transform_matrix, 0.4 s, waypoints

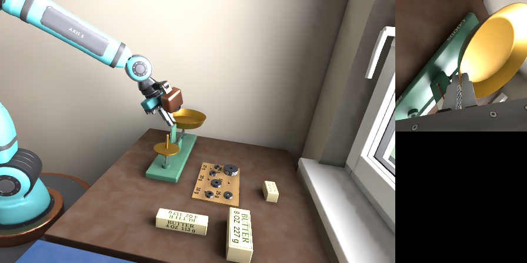R 451 356 112, 42 32 -85, 18 89 42, 4. Camera 887 -355 435, -38 84 -39, 89 45 9
matrix: -0.891 0.177 0.418 0.451 0.327 0.888 0.323 0.356 -0.314 0.425 -0.849 0.112; gripper: 0.004

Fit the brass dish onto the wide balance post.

matrix: -0.892 0.177 0.417 0.451 0.327 0.888 0.323 0.357 -0.313 0.424 -0.850 0.111; gripper: 0.023
